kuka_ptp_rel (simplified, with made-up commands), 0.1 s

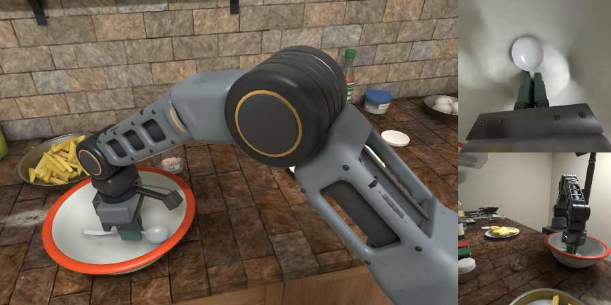R joints -47 41 82 -1 58 -29, 420 385 33, -1 -4 -100, -98 22 0, 5. Torso joints 502. Camera -62 287 526, 81 -16 -57, -21 -98 -1

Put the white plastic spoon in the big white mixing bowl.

GRIP(22.0)
